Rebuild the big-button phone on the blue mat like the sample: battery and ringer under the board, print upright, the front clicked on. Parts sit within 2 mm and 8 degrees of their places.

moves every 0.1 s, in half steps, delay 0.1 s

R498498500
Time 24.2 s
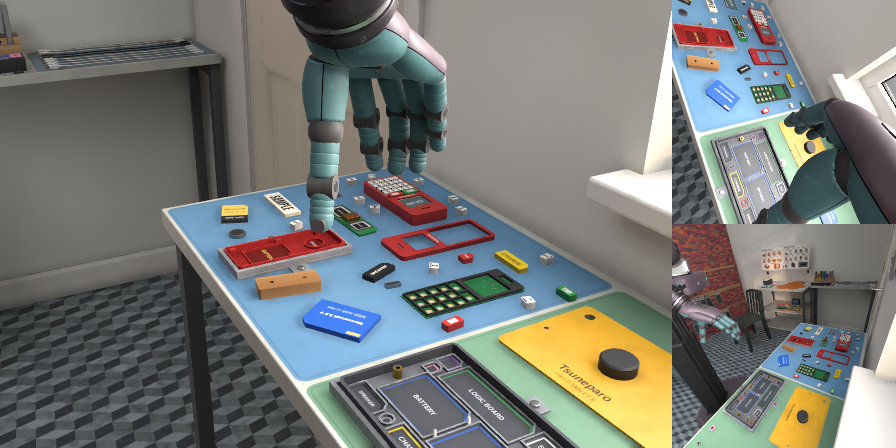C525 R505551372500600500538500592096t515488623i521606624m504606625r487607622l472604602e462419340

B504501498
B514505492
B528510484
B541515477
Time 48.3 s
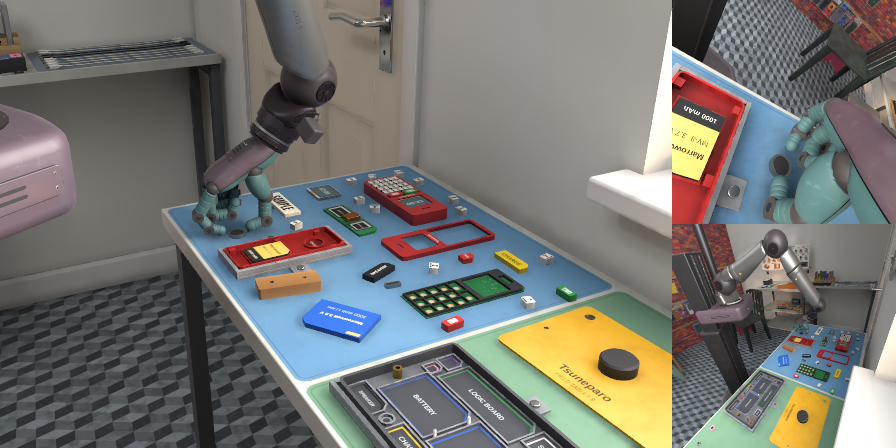C525 R466615486500600500405500469015t517526607i517568608m506544574r490540566l478539560e476490453

Rt501505500i501495500
hold
Ri500495500
Ri500495500
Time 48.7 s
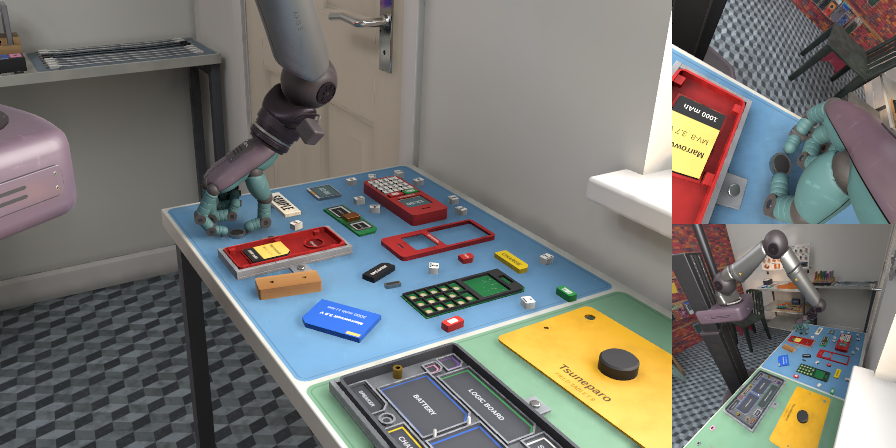C525 R466615487500600500405500469010t518529607i518564608m506544574r490540566l478539560e476490453

Rt500498499i500498499
Rt500501498i501497498m500500498r500500498l501500498
Rt500504497i501496497m500500497r500500497
Rm500500497r500500497l501500497
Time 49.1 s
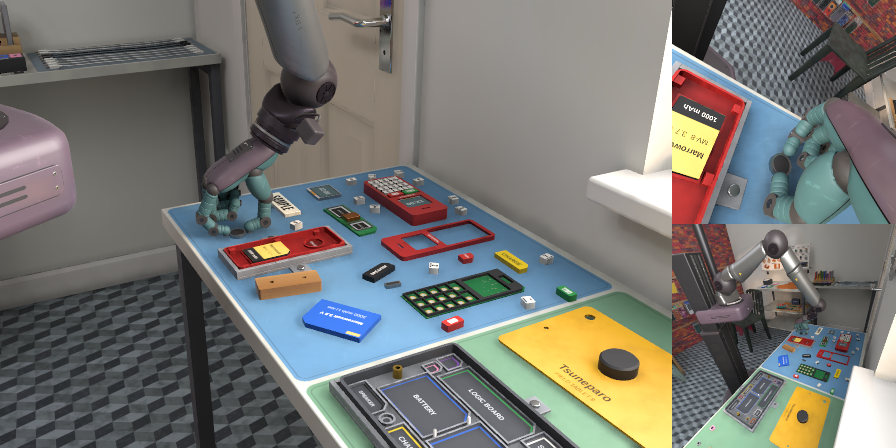C525 R466615487500600500405500469010t518528606i518562607m506544574r490540566l479539559e476490453

Rt500505498i501494498m500500497r500500497
Rm500500497r500500497l501500498
Rm500500497r500500497l500500498
Rm500500497r500500497l500500498
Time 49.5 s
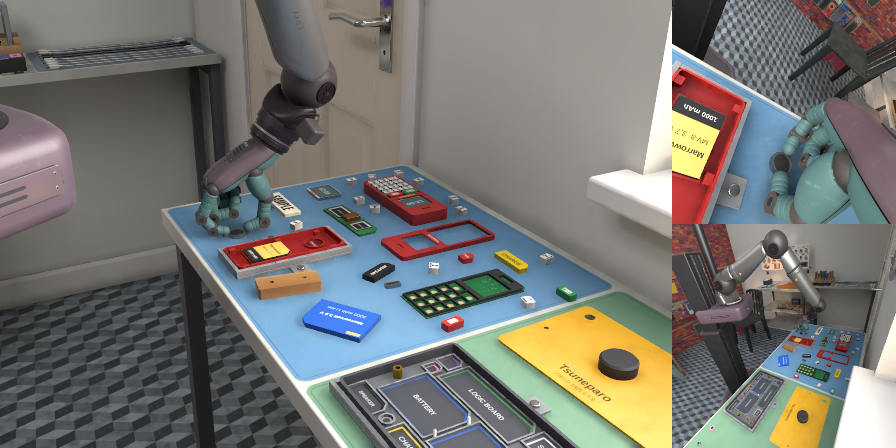C525 R466615487500600500405500469009t518530606i518563608m506544569r490540562l479539556e476490453

hold
Rm500500497r500501497l500501498
hold
R501500496
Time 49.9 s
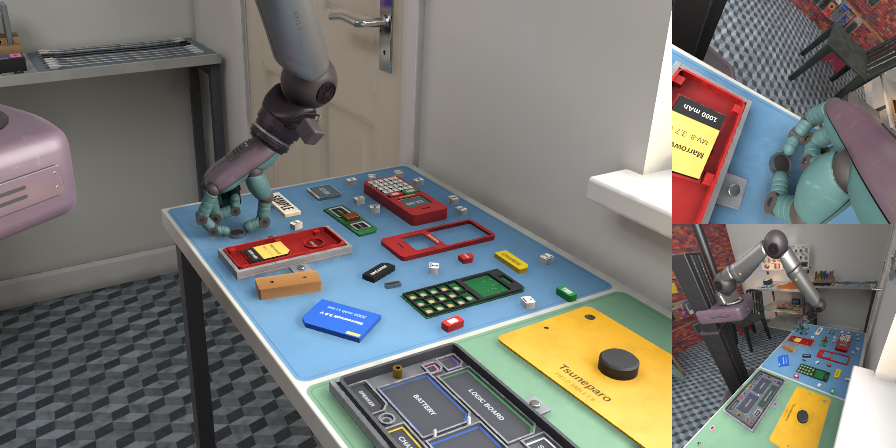C525 R466615487500600500405500469009t518530607i518563608m506544565r490540558l479540553e476490453

Rm500501498r499501499l500501498
hold
hold
Rr500502499
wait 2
R498494500
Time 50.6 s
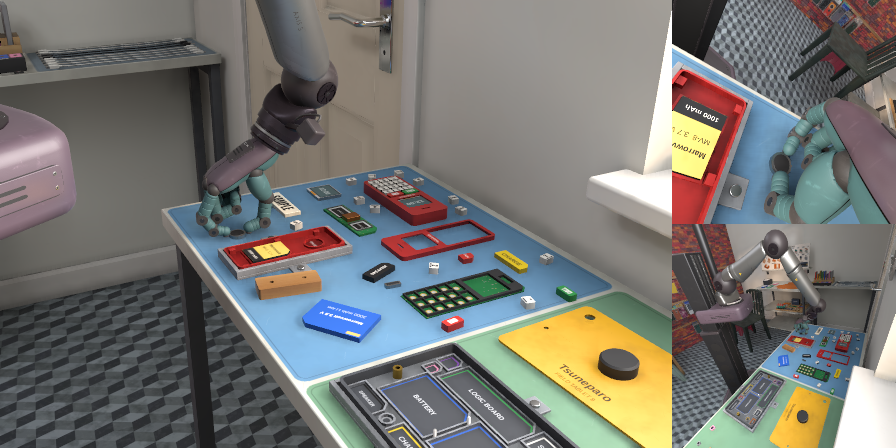C525 R467615486500600500405500469009t518530607i518563608m506545563r490543556l478541551e476490453

R499486498
R500466498
R503446497
R516430493500502500500
